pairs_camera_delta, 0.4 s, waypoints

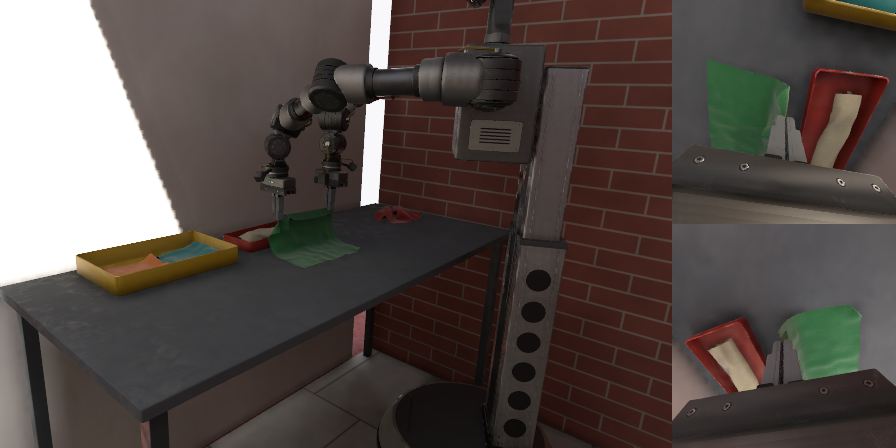R -23 -59 1568, -7 97 23, 73 20 -66, 2. L -173 -25 1410, -2 96 27, -73 -20 65, 1. Base. Camera 448, 4 -97 -25

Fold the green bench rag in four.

R: position x=+0 y=+0 z=+0 rotation rx=+0.0 ry=-0.1 rz=+0.0 grip=-2 | L: position x=+0 y=+0 z=+0 rotation rx=+0.0 ry=-0.1 rz=+0.0 grip=-1 | base forward=+9 left=+0 turn_left=+0.4
